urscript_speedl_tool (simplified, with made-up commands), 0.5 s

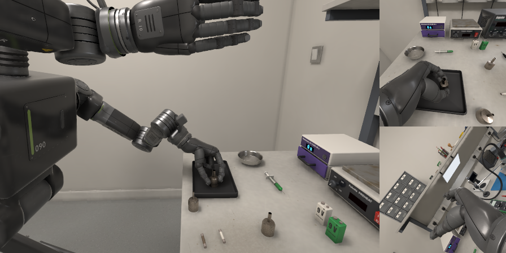R 52 -76 343, 81 -9 57, 57 -3 -82, 96, tips 15 -12 123, 21 106 124, 4 106 125, -13 107 122, -28 104 102. L 65 326 507, 22 82 -53, -92 0 -38, 21, tips 15 -29 124, 24 -64 125, 6 -66 125, -10 -43 56, -22 -42 51. Camera 351, 0 30 95, 100 1 0

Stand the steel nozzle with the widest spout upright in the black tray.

right: speedl(in_tool([0.000, 0.000, 0.000, 0.00, 0.00, 0.00]), a=5)
right: rq_move(0)
right: set_thumb([0.000, 0.000, 0.000])
right: set_index([0.000, 0.000, 0.000])
right: set_middle([0.000, 0.000, 0.000])
right: set_ring([0.000, 0.000, 0.000])
right: set_little([0.000, 0.000, 0.000])
left: speedl(in_tool([0.000, 0.000, 0.000, 0.00, 0.00, 0.00]), a=5)
left: rq_move(174)
left: set_thumb([0.002, 0.013, 0.001])
left: set_index([0.000, -0.013, 0.000])
left: set_middle([0.000, -0.013, 0.001])
left: set_ring([0.000, 0.000, 0.000])
left: set_little([0.000, 0.000, 0.000])
